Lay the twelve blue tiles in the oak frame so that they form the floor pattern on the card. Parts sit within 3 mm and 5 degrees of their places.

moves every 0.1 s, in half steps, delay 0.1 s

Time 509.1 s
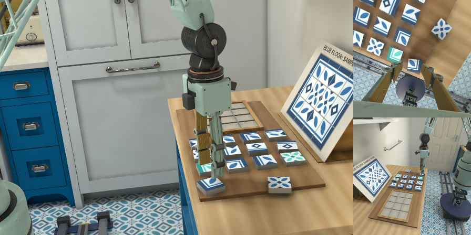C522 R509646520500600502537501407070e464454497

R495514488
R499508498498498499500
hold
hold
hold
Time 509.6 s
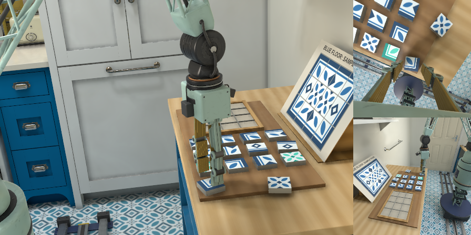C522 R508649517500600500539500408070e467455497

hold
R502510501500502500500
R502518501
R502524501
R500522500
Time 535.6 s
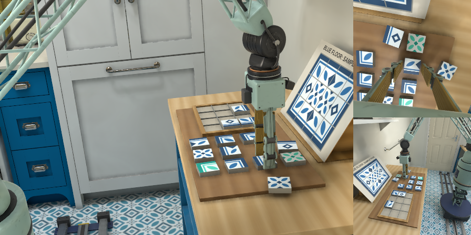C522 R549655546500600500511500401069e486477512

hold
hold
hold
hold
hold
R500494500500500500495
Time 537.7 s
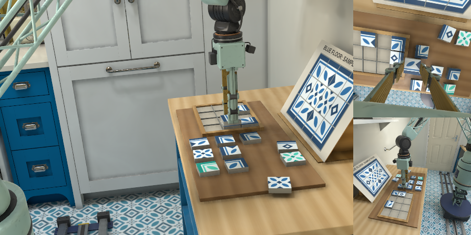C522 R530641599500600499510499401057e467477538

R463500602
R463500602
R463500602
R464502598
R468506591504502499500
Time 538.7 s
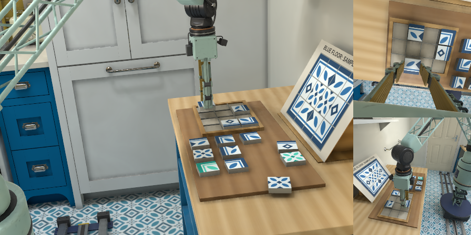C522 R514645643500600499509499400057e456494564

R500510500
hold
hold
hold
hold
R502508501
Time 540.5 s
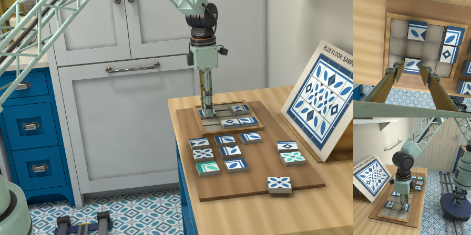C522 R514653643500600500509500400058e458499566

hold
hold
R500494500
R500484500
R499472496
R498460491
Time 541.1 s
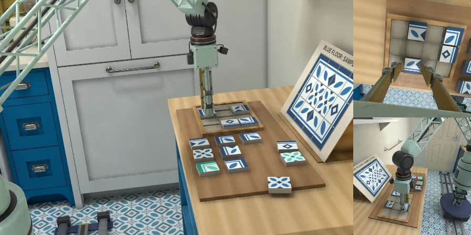C522 R514652643500600500509500400069e458498566

R495456474
R491460447
R487470425
R485484412498498501500
R484496407
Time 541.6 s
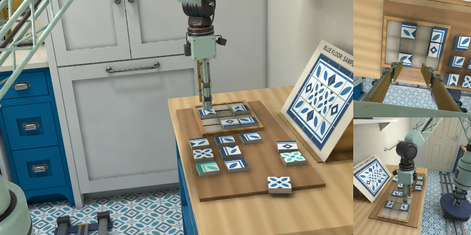C522 R512642633501600501509501400069e455485557

R484500407
R484498407
R484498407
R484500407497498503500
R486500408
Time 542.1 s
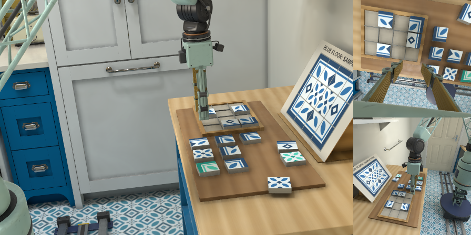C522 R507641607501600501510501401069e453472543

R486506416
R488516429496500501500
R492524450
R495528469
R498526485
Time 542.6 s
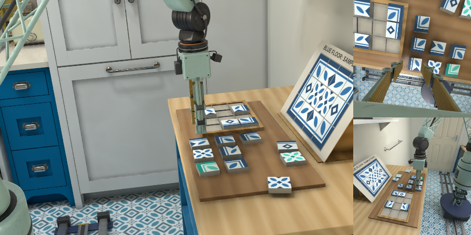C522 R504644586501600502511502401069e454465534

R500522494
R500512500
R499506502
hold
R500500500500498500500
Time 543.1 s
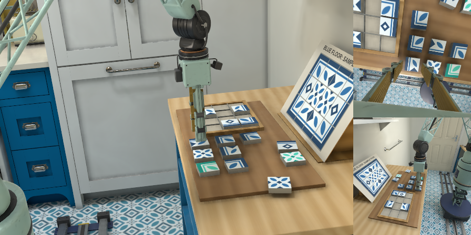C522 R504649585500600500511500401069e456468536

hold
hold
R500510500
R500518500
R500524500
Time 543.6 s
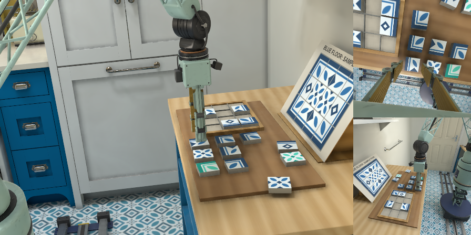C522 R504650584500600500512500401069e457468536

R499524498
R500520500
R500512500
R500506500
hold
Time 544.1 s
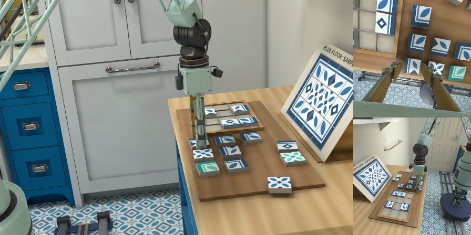C522 R504655584500600500512500401069e459471538

hold
R500498500500500500484
hold
R500500500
hold
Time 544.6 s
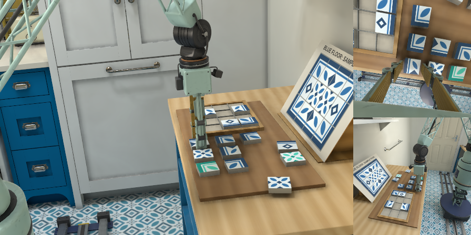C522 R504655584500600500512500401069e459472538

hold
hold
R500500500
R500488500
R500474500
R501458502500502500500
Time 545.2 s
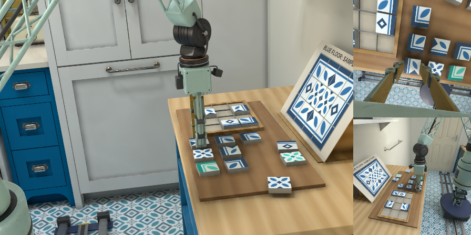C522 R504654584500600500512500401057e459471538

R506448508500506500500
R516448517499518502500
R525458526499528502500
R533478535498534501500
R537492538500536500500
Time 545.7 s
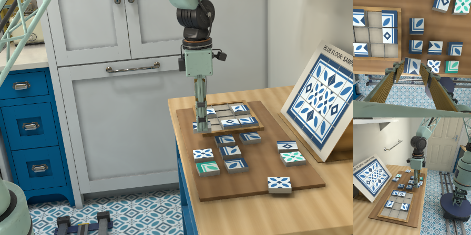C522 R508641589499600500496500400057e455466534

R538500541501536498500
R536500540501536496500
R534500540503536497500
R535500538502536499500
R537500538502538499500
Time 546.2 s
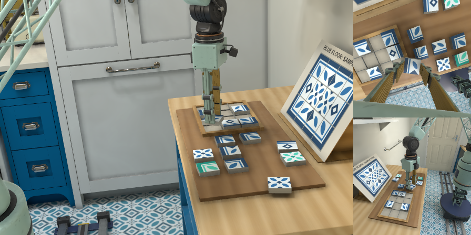C522 R518641600499600499461499408057e459473539

R536500540501538498500
R536502540501536496500
R536500540503536497500
R537500538502536499500
R537500538502536499500
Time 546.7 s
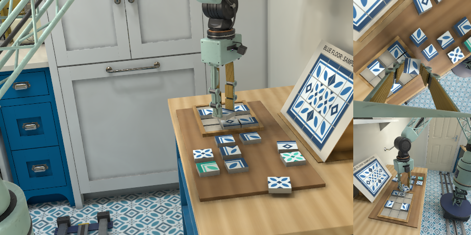C522 R528641611499600499431499428057e464481545

R537500538501536498500
R536500540501536496500
R536500540503536497500
R535500538502536499500
R535500538502536499500
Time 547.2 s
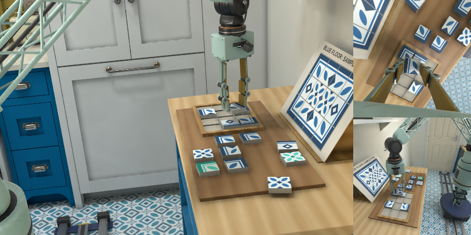C522 R538641621499600499410499457057e469491550

R535504538502536499500
R530510532501534498500
R525516526501530496500
R515522519503520497500
R507520511503512497500
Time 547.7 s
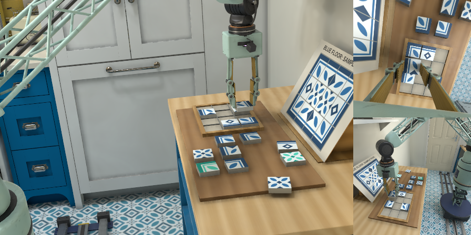C522 R546644630499600499401499487057e474502555

R503516503
R502512501
R500506500500500500500
hold
hold
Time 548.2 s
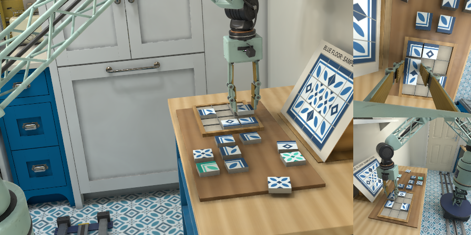C522 R547647631500600500400500491057e475505556

R501508498
R501518498
R500524500
R500522500
R500516500
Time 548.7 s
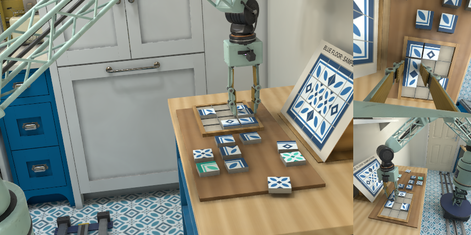C522 R546651631500600500400500491057e476507557

R500512500
hold
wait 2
R500500500500500500512
hold
hold
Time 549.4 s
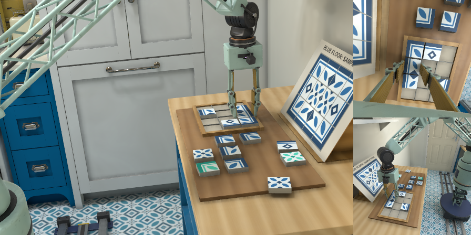C522 R547653631500600500400500491057e477508558

hold
hold
hold
R500496500
R500486500
R499472496
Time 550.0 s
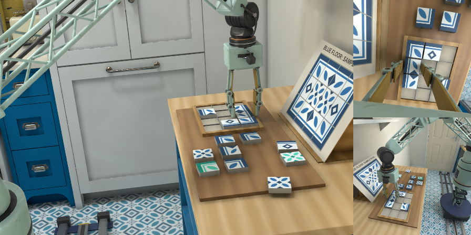C522 R547653631500600500400500491069e476508558

R499458489
R499454470
R498460443500498500500
R500470418
R498484403499498502500
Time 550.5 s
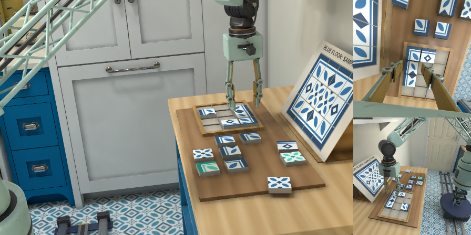C522 R546643624501600500400501490069e474498552

R497496399
R497500399497498503500
R499504408
R498516422498498501500
R500524444498498501500
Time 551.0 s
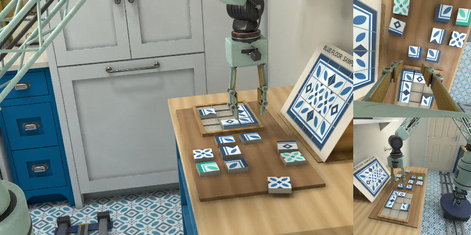C522 R545642597501600501401501488069e475483536

R500528466
R501526484
R499522496
R500514500
hold
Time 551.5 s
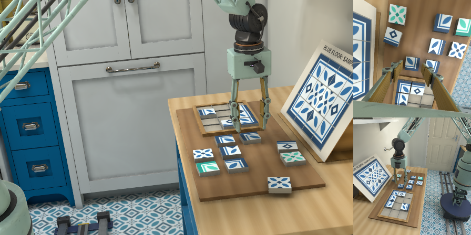C522 R545648588500600501401500488069e477484533

hold
hold
hold
R498508499
R498518499
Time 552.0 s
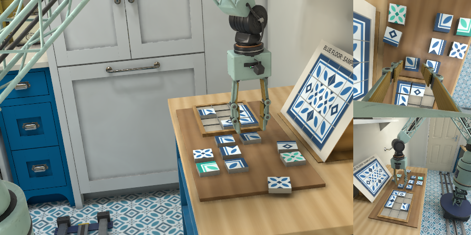C522 R545649588500600500401500488069e478484534

R500526500
R500524500
R500518500
R500514500
hold
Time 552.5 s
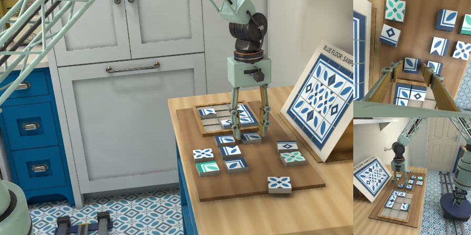C522 R545655588500600500401500488069e479487535

hold
hold
R500500500500500500484
hold
hold
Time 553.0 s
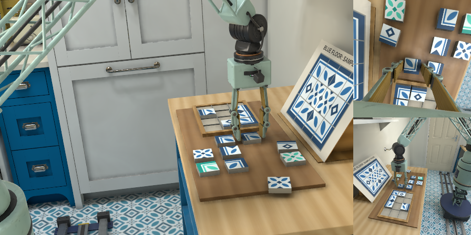C522 R545655588500600500401500488063e480488536

hold
hold
R500500500500498500495
R500494500
R500482500
R500466500
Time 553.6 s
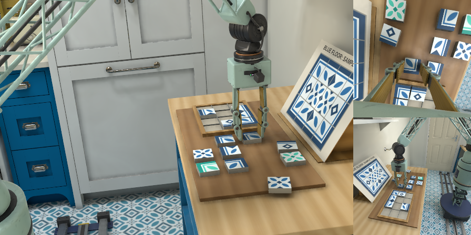C522 R545655588500600500401500487057e480487536

R498452501500498500500
R492448506499490502500
R486450511498478501500
R483466516498468499500
R478484518500466500500
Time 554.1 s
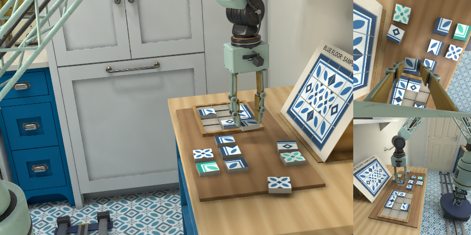C522 R543642590500600500403500475057e475481533

R477496522500466500500
R475500522499464502500
R475498520499464502500
R477500520502466501500
R477500520502466501500
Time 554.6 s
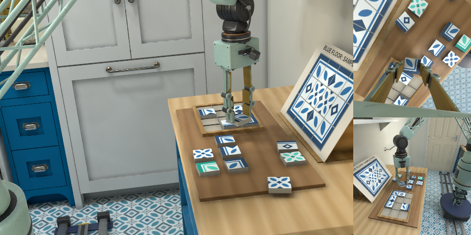C522 R537641596500600500418500443057e470479536

R475500520500466500500
R475500520499466502500
R477500520499466502500
R477498520500466500500
R475498522502464501500
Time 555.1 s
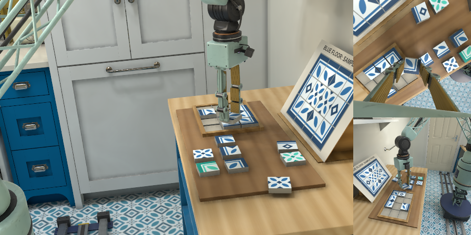C522 R530641601500600500441500419057e467479540

R475498520502464501500
R478500518500466500500
R475500520500466500500
R475500522500466500500
R477498520499464502500
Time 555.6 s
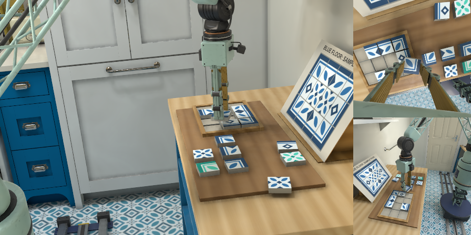C522 R523641607500600500472500404057e463478543

R477500520499464502500
R478506518502466501500
R481512515502470501500
R487516509500476500500
R494520507500484500500
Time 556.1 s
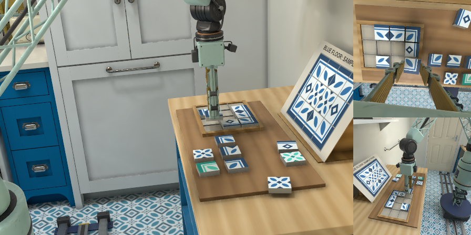C522 R518643612500600500503500400057e460478546

R497520503500492500500
R498516501
R498508501
R500502500
hold
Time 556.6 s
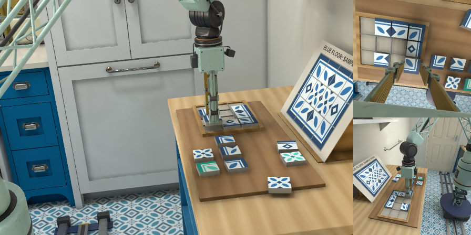C522 R517647612500600500509500400057e460481548

hold
hold
R500508500
R500516500
R500524500
R500522500
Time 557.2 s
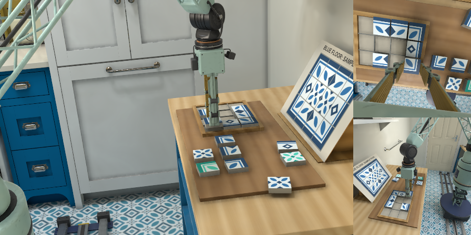C522 R517650612500600500509500400057e461482549

R500520500
R500512500
R500504500
hold
hold
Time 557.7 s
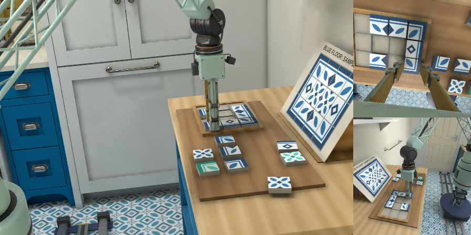C522 R517653612500600500509500400057e462484550

R500502500500500500512
hold
hold
hold
R500494500
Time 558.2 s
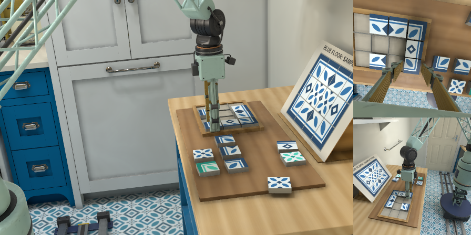C522 R517654612500600500509500400069e462485550

R500484500
R499470498
R498458491
R494456473
R489460447
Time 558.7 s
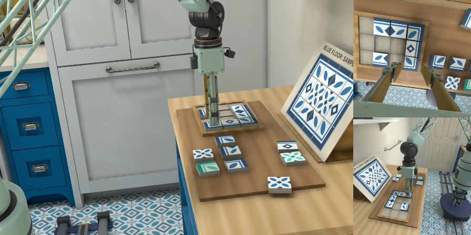C522 R516646611500600500509500400069e460481548

R483472424500502500500
R481484411
R478494408498502501500
R478500406497502503500
R480500406497502503500
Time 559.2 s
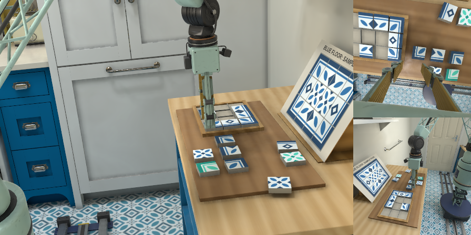C522 R511641589501600501507501400069e457467535

R480500406498502501500
R480506415496504501500
R484516428
R488526448
R493528469
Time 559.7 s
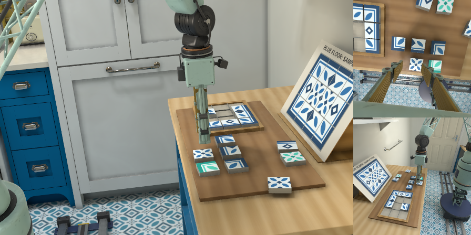C522 R506643566501600502505502400069e456460523

R498526485
R499522496
R498514499
hold
hold
